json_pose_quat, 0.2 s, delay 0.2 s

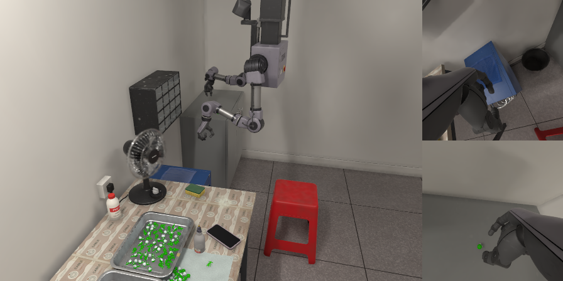R 619 -443 907, -23 12 -97, 81 -53 -26, 21, tips 15 22 124, 23 72 126, 5 44 74, -11 40 66, -27 38 59. L 302 328 872, -46 -7 -88, -82 -34 46, 18, tips 16 -24 108, 23 -69 110, 5 -44 74, -11 -40 66, -27 -38 60. Base. Camera -450 2049 1797, 35 -82 -45, -92 -38 -2
{"right": {"position": [0.619, -0.443, 0.907], "rotation": [0.110, -0.870, -0.474, 0.072], "gripper": 0.021, "thumb": [0.015, 0.022, 0.124], "index": [0.023, 0.072, 0.126], "middle": [0.005, 0.044, 0.074], "ring": [-0.011, 0.040, 0.066], "little": [-0.027, 0.038, 0.059]}, "left": {"position": [0.302, 0.328, 0.872], "rotation": [0.166, 0.800, -0.550, -0.175], "gripper": 0.018, "thumb": [0.016, -0.024, 0.108], "index": [0.023, -0.069, 0.110], "middle": [0.005, -0.044, 0.074], "ring": [-0.011, -0.040, 0.066], "little": [-0.027, -0.038, 0.060]}, "base": [0.000, 0.000, 0.000]}

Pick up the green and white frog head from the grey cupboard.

{"right": {"position": [0.611, -0.444, 0.885], "rotation": [0.120, -0.792, -0.594, 0.070], "gripper": 0.014, "thumb": [0.015, 0.025, 0.124], "index": [0.022, 0.068, 0.126], "ring": [-0.011, 0.040, 0.065]}, "left": {"position": [0.303, 0.328, 0.872], "thumb": [0.015, -0.024, 0.108], "index": [0.023, -0.069, 0.109], "middle": [0.005, -0.044, 0.075]}}
